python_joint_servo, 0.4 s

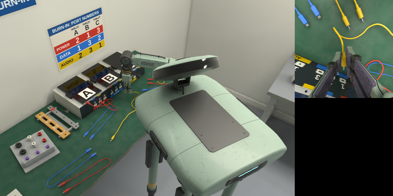R joints 54 105 -80 108 108 -95 4, 684 16 89, -1 0 -100, -79 62 1, 10. Torso joints 594. Base. Camera -450 467 1125, 66 -34 -67, -45 -89 1
arm.servo_j([0.949, 1.835, -1.389, 1.880, 1.888, -1.660, 0.062])
arm.gripper.move(0.010)
torso.move(0.594)
base.move(0.000, 0.000, 0.000)

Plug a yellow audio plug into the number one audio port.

arm.servo_j([0.930, 1.825, -1.502, 1.634, 1.831, -1.622, 0.250])
arm.gripper.move(0.000)
